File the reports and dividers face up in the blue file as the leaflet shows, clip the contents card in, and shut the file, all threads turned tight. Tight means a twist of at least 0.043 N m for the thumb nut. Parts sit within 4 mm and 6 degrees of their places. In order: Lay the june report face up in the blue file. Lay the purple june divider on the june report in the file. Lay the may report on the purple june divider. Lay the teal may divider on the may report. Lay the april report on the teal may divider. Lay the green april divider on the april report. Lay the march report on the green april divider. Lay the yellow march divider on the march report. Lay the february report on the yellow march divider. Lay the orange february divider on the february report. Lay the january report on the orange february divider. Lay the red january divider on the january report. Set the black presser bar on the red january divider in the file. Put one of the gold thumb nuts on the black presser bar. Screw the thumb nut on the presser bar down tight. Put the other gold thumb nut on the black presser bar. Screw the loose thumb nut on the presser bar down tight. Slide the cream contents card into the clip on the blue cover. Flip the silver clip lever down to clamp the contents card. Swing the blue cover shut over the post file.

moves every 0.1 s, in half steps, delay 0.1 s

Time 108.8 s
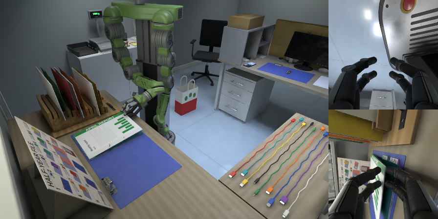C533 R442670495426541446522590537009t518488646i518513646m482511645r482488646e442646590 L507795586526594524429502570029t518523646i518478647m482478647r482522647e505665598

Ri500504500m500503501r500497500
R500500503t500498500m500503501
R504500507i500501500
R511498511i500499500
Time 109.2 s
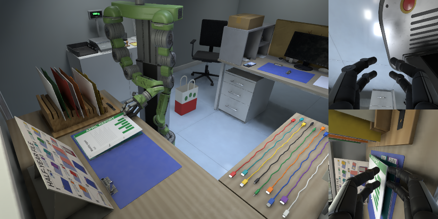C533 R442670495426542447524589538017t518485646i518518646m482514646r482485646e442645589 L507795586526594524429502570029t518523646i518478647m482478647r482522647e505665598

R517494517
R521490521i500498500
R515494516
Ri500498500
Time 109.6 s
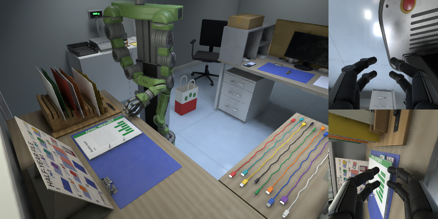C533 R446669498426542447524589538016t518484646i518517646m482515647r482485646e443645590 L507795586526594524429502570029t518523646i518478647m482478647r482522647e505665598

hold
hold
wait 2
R496498504
hold
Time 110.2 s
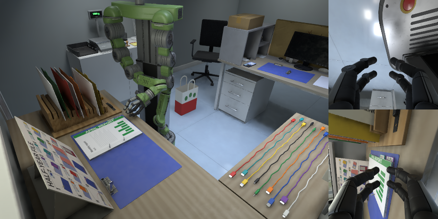C533 R447669498426542447524589538015t518484646i518515646m482515647r482485646e443645591 L507795586526594524429502570029t518523646i518478647m482478647r482522647e505665598

hold
R499498501
hold
hold
R486482494497496506500
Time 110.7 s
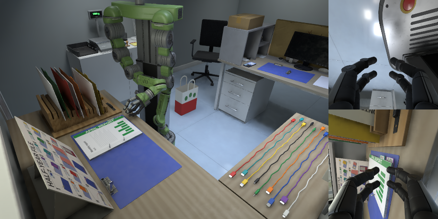C533 R446669499426542447524589538015t518484646i518515646m482515647r482485646e443645591 L507795586526594524429502570029t518523646i518478647m482478647r482522647e505665598

R466458483493492513500
R449438474490488518500
R444424469487484521500
R444418469484484524500
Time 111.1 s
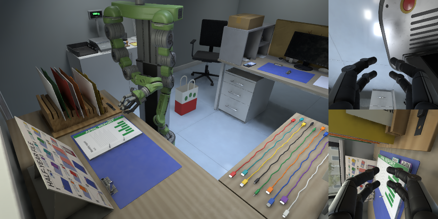C533 R439659494426532440512593535015t518484646i518515646m482515647r482485646e439647592 L507795586526594524429502570029t518523646i518478647m482478647r482522647e505665598

R446414469484484527500
R448412470484484527500
R451408470484482527500t500501500m500499500r500501500
R453406473483482528500i500499500m500498500r500502500
